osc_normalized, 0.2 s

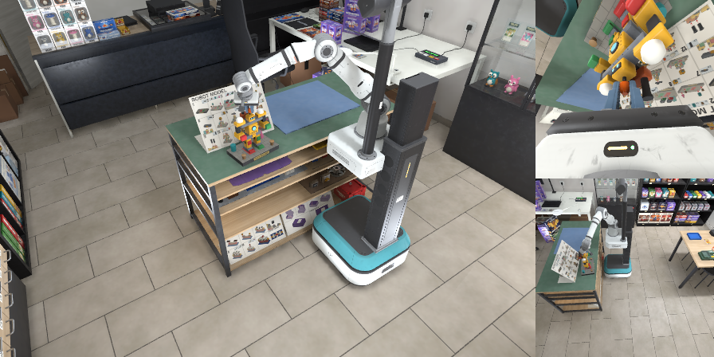R 380 516 251, 37 -29 -88, 60 80 -1, 16. Base. Camera -994 1189 1120, 66 -36 -65, -51 -86 -4

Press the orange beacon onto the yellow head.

[0.000, 0.000, 0.000, 0.000, 0.000, 0.000, 0.99, 0.000, 0.000, 0.000]
